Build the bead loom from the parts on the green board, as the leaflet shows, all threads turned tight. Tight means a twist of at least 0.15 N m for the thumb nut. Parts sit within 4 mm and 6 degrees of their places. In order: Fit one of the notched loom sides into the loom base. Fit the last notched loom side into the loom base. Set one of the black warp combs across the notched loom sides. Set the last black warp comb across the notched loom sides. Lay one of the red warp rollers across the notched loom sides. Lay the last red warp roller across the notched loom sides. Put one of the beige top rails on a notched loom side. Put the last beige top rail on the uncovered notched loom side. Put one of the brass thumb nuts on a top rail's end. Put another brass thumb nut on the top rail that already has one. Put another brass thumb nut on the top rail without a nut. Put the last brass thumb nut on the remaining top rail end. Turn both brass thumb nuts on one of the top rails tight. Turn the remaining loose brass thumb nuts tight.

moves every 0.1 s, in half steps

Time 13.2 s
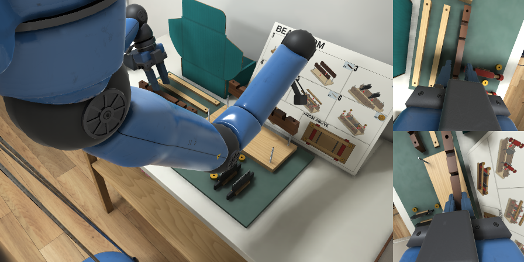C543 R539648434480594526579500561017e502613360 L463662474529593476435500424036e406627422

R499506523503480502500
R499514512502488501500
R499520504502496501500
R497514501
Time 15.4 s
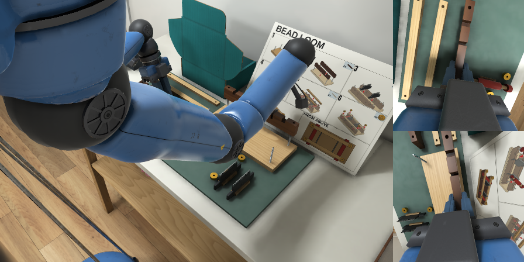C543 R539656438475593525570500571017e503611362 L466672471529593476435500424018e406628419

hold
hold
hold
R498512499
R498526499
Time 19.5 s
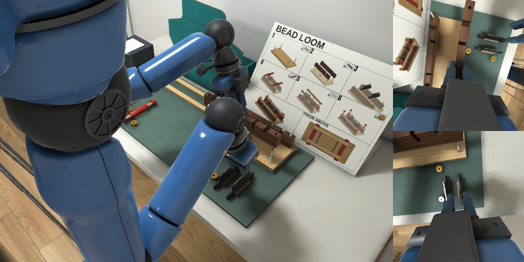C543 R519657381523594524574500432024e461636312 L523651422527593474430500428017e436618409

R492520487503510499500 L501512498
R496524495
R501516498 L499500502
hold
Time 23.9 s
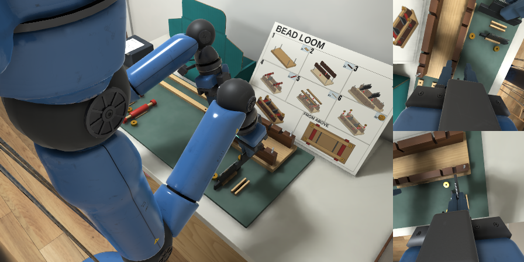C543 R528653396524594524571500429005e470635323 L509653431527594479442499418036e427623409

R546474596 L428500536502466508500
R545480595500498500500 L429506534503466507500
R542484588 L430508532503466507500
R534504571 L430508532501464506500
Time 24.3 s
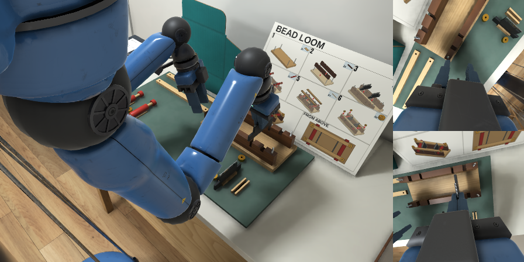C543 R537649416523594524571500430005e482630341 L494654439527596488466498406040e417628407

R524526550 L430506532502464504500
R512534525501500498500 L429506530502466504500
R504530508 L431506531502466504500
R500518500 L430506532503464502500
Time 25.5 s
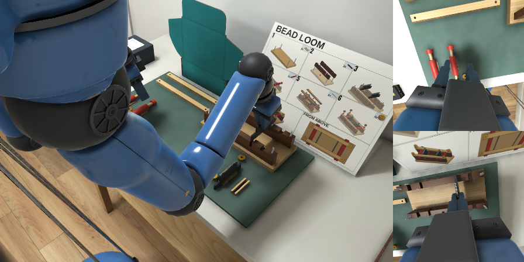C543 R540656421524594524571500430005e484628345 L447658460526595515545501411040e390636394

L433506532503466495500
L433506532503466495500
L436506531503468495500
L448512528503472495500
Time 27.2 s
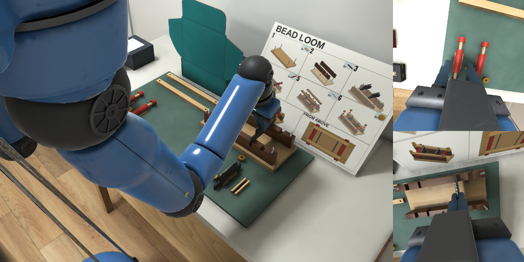C543 R540658421524594524572500431005e484628344 L430665471525593525571500430040e385636387

R500510500
R500506500
hold
hold
R500504500
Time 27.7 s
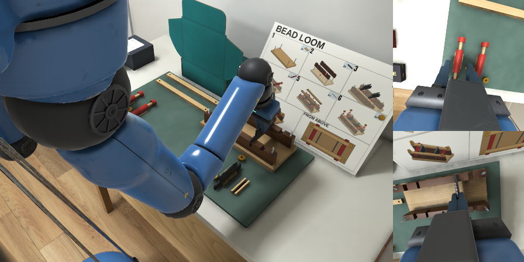C543 R540659421524594524572500431005e483628344 L430665471525593525571500430040e385636387

R500510500
R498514499
R498514499500500500517
R500508500
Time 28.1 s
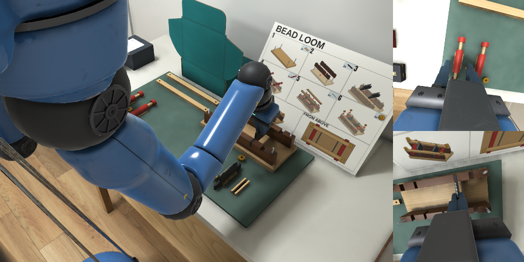C543 R540662421524594524572500431005e483629343 L430665471525593525571500430040e385636387

hold
hold
hold
hold
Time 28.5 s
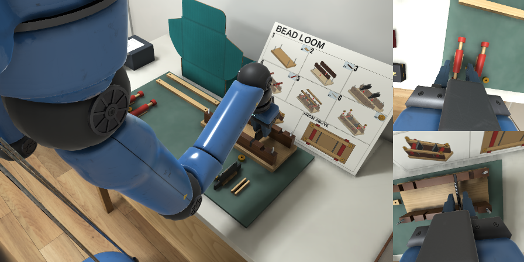C543 R540662421524594524572500431022e483629343 L430665471525593525571500430040e385636387

R500496500
R498488496
R491478492
R478472476
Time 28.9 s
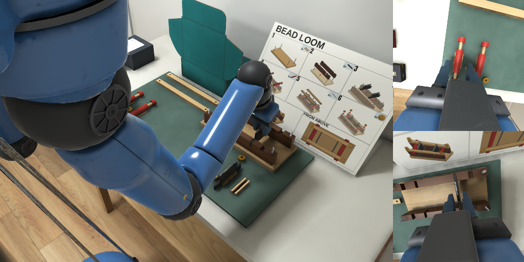C543 R539660420524594524572500431022e483629343 L430665471525593525571500430040e385636387

R463470458500500500503
R448482441
R439494430
R433498424
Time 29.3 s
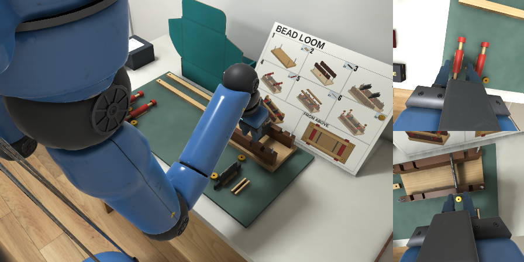C543 R529656408524594525572500431025e475633333 L430665471525593525571500430040e385636387

R433500424
R435500428500502500500
R441502434
R455510445
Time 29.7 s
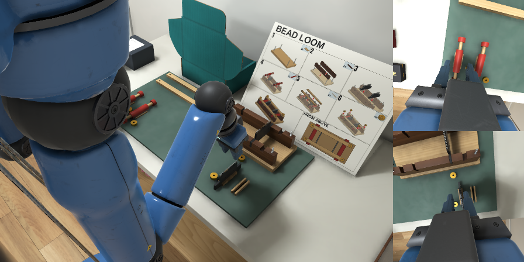C543 R516655394524594525572500430025e464636316 L430665471525593525571500430040e385636387

R470518463
R487522484
R498522499
R502514504
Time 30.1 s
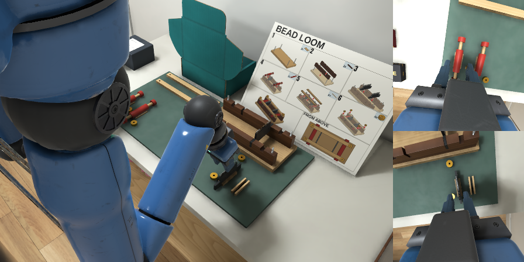C543 R511660388524594525572500430025e461636309 L430665471525593525571500430040e385636387

R502506501
hold
hold
hold
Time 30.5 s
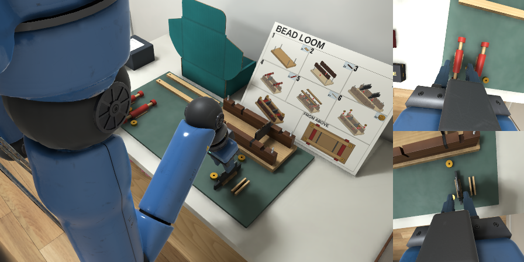C543 R511660388524594525572500430025e461636309 L430665471525593525571500430040e385636387

R502508501
R506520506
R509536511
R511544512
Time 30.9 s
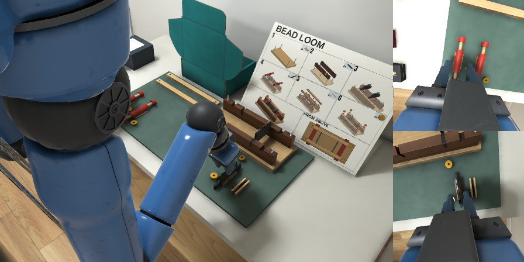C543 R512665389524594525572500430025e461636309 L430665471525593525571500430040e385636387

R510538509
R507526507
R503512502
R500502500
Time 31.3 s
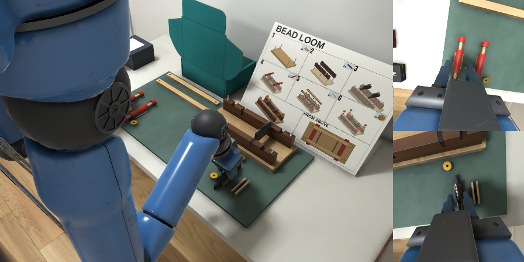C543 R514671391524594525572500430025e461636309 L430665471525593525571500430040e385636387

hold
R498500499500500500475
hold
R500500500
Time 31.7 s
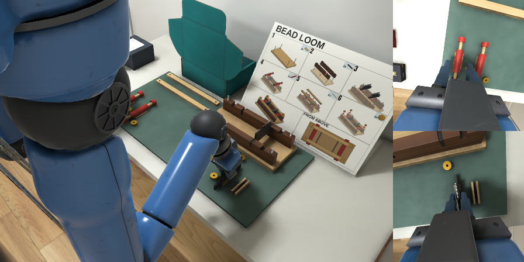C543 R513671391524594525572500430008e461636309 L430665471525593525571500430040e385636387

hold
hold
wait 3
R500488500
R501472503
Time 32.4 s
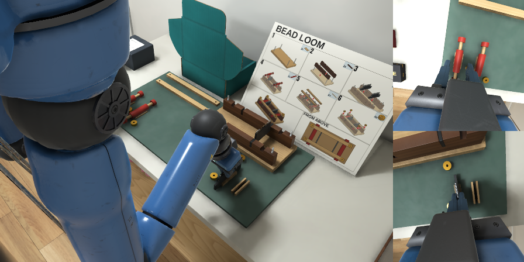C543 R514670391524594525572500430005e461636309 L430665471525593525571500430040e385636387

R502450511
R504432522
R508430546
R511440573
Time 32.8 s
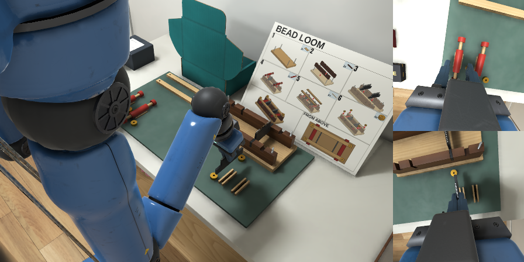C543 R514657396524594525572500430005e466636318 L430665470525593526571500430040e385636387

R515458589
R516474598
R517482600
R515482599
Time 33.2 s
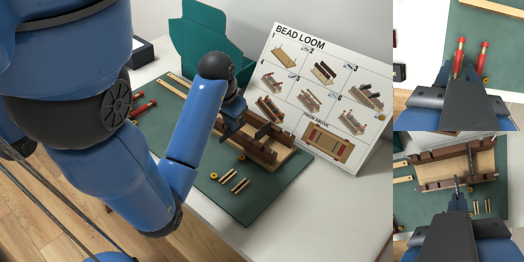C543 R518651417524594524571500430005e474632338 L430665471525593525571500430040e385636387

R513484595502498501500
R513490591
R511510570
R508530546
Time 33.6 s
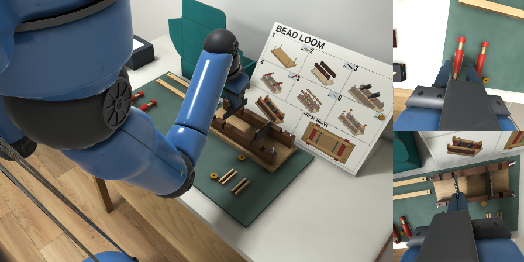C543 R521649436523594524572500431005e479625354 L430665471525593525571500430040e385636387

R504534522
R501528506
R498516499
hold
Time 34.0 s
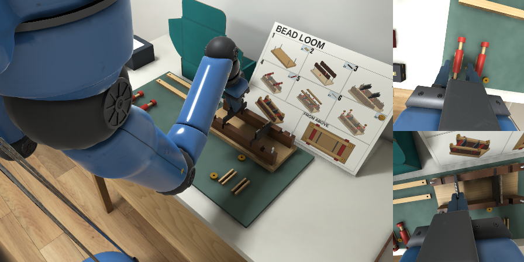C543 R521655439523594525572500431005e479625354 L430665471525593525571500430040e385636387

hold
hold
hold
R501502498499500497500 L502508501
R500506500 L506520506
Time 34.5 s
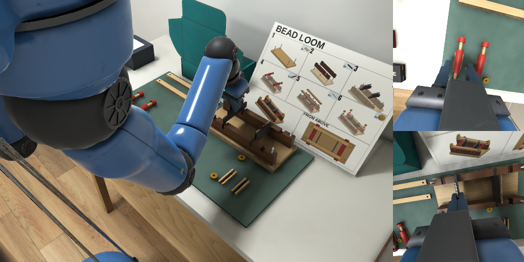C543 R521656440524594525572500431005e479625354 L430665471525593525571500430040e385636387

R500510500 L509536511
R500510500 L511546512
R500510500 L510538509
R500510500 L507524507
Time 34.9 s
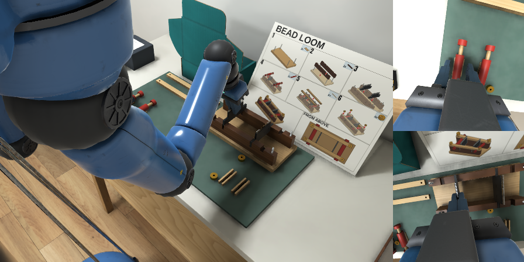C543 R521658440524594524572499431005e479625354 L433674473525593525571500430040e385636387

L502512504
hold
hold
L501498498500500500460
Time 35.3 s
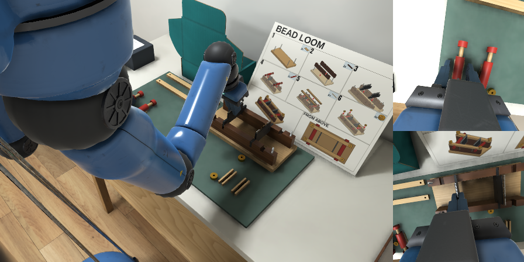C543 R521659440524594525572499431005e479625353 L433676474525593525571500430040e385636388

R500500500
L500500500
hold
hold
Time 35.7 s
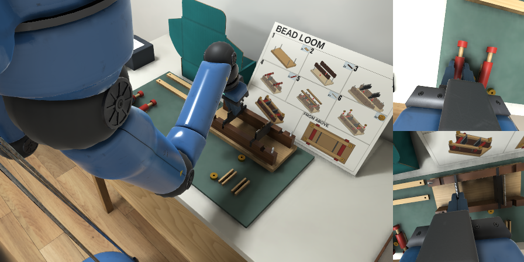C543 R521659440524594525572499431005e479625353 L433676474525593525571500430022e385636388

hold
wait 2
R500506500
R500512500
R498514499
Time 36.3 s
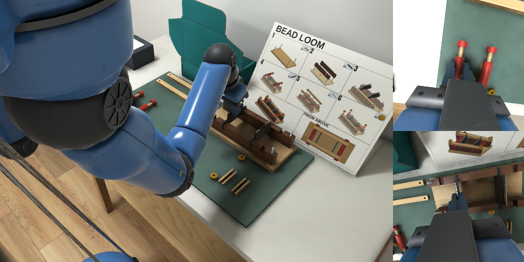C543 R521660440524594525572499431005e479625353 L433676474525593525571500430020e385636388

R498512499500500500517
hold
R500502500
hold
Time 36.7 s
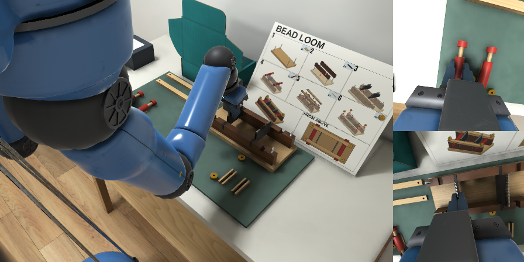C543 R521662440524594524572499431005e479626353 L433676474525593525571500430020e385636388

hold
hold
R501498498 L500498500
R498488496 L500488500
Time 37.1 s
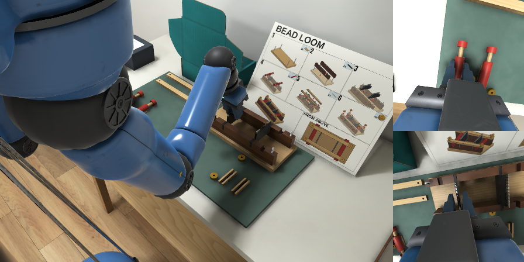C543 R521662439524594524572499431022e479626353 L433675474525593525571500430020e385636388

R494476491500500500510 L506474499
R496460478500502500500 L524464492
R501450460500504500500 L547460484
R518458437500506500500 L572464476
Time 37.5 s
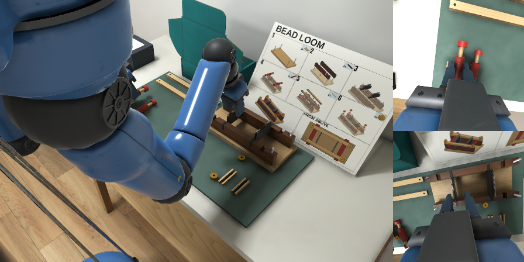C543 R521653433525594524571500429032e478627351 L440668471525593526572500430020e386636390

R534476421499508502500 L589470471
R545490412499510502500 L598472469
R550498411499512502500 L599472470
R550500411499512502500 L597474471
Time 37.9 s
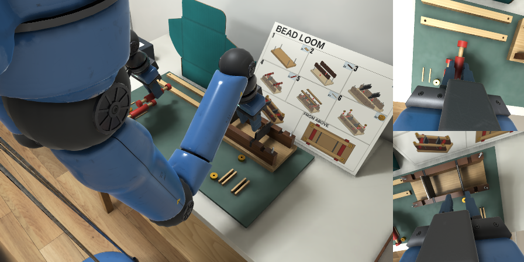C543 R530651416526594522566500425032e479630341 L459662466524593526572500430020e393635396

R549500410498512499500 L597474471
R549498410498512499500 L597472471
R550498411499512502500 L596472468
R550500411499510502500 L596474468
